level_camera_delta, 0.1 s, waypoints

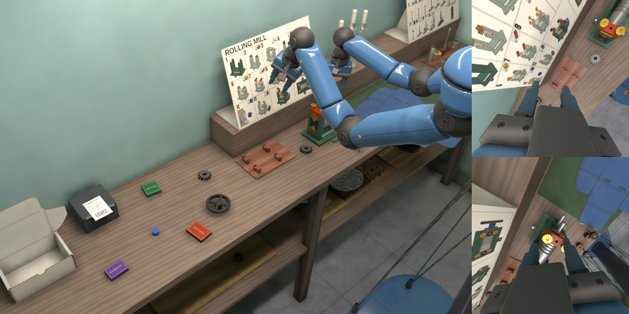R 390 1044 1556, 0 100 0, 99 0 -16, 48. L 154 907 1383, -23 92 31, 80 36 -49, 44. Base. Camera 1224, 1 67 74, 100 -1 0

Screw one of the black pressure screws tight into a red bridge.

R525493458506454505500 L500500500 B500500500
